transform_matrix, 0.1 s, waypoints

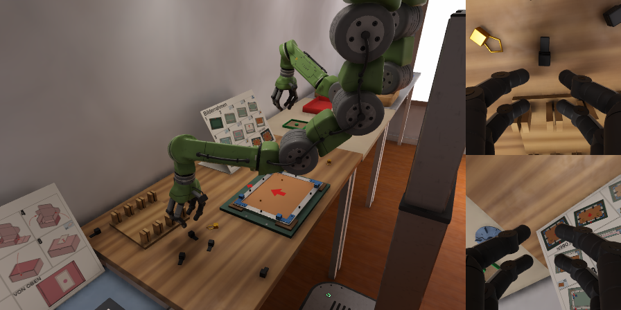R 517 -333 235, 12 -11 -99, 58 81 -1, 24, tips 18 -20 147, 18 20 147, -18 20 146, -18 -20 146. L 487 375 66, 12 -2 -99, 15 99 0, 30, tips 18 23 147, 18 -23 147, -18 -23 147, -18 23 147. Base. Camera -106 913 668, 54 -72 -44, -81 -58 -3
right matrix: -0.804 0.582 0.124 0.517 0.572 0.813 -0.107 -0.333 -0.163 -0.015 -0.986 0.235; gripper: 0.024; thumb: 0.018 -0.020 0.147; index: 0.018 0.020 0.147; middle: -0.018 0.020 0.146; ring: -0.018 -0.020 0.146
left matrix: -0.982 0.148 0.120 0.487 0.147 0.989 -0.020 0.375 -0.122 -0.002 -0.993 0.066; gripper: 0.030; thumb: 0.018 0.023 0.147; index: 0.018 -0.023 0.147; middle: -0.018 -0.023 0.147; ring: -0.018 0.023 0.147
base: 0.000 0.000 0.000

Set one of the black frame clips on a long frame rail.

right matrix: -0.805 0.581 0.122 0.517 0.572 0.814 -0.104 -0.333 -0.160 -0.013 -0.987 0.235; thumb: 0.018 -0.021 0.147; index: 0.018 0.021 0.147; middle: -0.018 0.019 0.146; ring: -0.018 -0.019 0.147
left matrix: -0.982 0.149 0.120 0.488 0.147 0.989 -0.021 0.376 -0.122 -0.003 -0.993 0.038
